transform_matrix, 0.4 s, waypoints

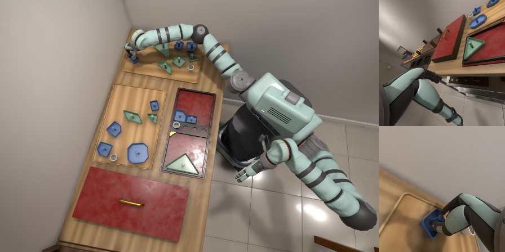R 446 -762 42, 0 0 -100, 27 -96 0, 6, tips 13 26 104, 13 52 106, 6 37 62. L 440 96 151, 0 0 -100, -100 0 0, 81, tips 13 10 103, 18 -89 104, 3 -90 105. Base. Camera 692 -16 978, -22 -22 -95, -76 65 3
right matrix: 0.964 0.265 -0.002 0.446 0.265 -0.964 0.002 -0.762 -0.002 -0.002 -1.000 0.042; gripper: 0.006; thumb: 0.013 0.026 0.104; index: 0.013 0.052 0.106; middle: 0.006 0.037 0.062
left matrix: -0.003 -1.000 0.001 0.440 -1.000 0.003 0.001 0.096 -0.001 -0.001 -1.000 0.151; gripper: 0.081; thumb: 0.013 0.010 0.103; index: 0.018 -0.089 0.104; middle: 0.003 -0.090 0.105
base: 0.000 0.000 0.000

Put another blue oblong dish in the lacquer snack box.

right matrix: 0.964 0.265 -0.002 0.447 0.265 -0.964 0.002 -0.762 -0.002 -0.002 -1.000 0.048; gripper: 0.000; thumb: 0.013 0.030 0.103; index: 0.013 0.047 0.104; middle: 0.006 0.036 0.061
left matrix: -0.003 -1.000 0.001 0.440 -1.000 0.003 0.001 0.097 -0.001 -0.001 -1.000 0.151
